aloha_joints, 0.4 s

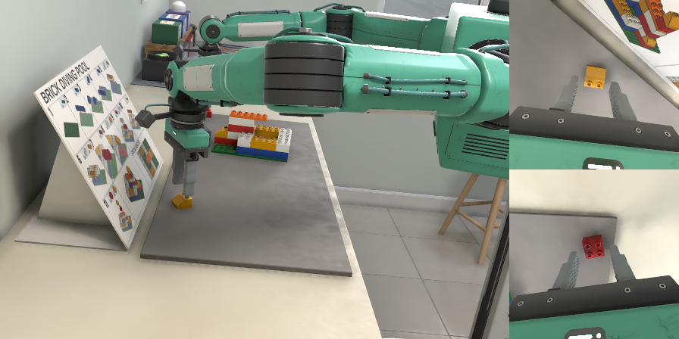R joints 87 34 -95 58 91 -83 -4, 762 -329 57, 0 0 -100, 46 -89 0, 46. L joints 98 48 -110 99 -87 75 -88, 601 275 58, 0 0 -100, 68 -73 0, 46. Torso joints 590. Base. Camera 239 1287 523, 20 -91 -37, -96 -25 10
[1.713, 0.840, -1.926, 1.732, -1.516, 1.306, -1.528, 0.42, 1.519, 0.595, -1.651, 1.005, 1.591, -1.451, -0.072, 0.42, 0.590, 0.000, 0.000, 0.000]

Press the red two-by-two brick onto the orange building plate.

[1.713, 0.840, -1.926, 1.731, -1.516, 1.306, -1.528, 0.42, 1.518, 0.593, -1.651, 1.006, 1.590, -1.449, -0.069, 0.42, 0.590, 0.000, 0.000, 0.000]
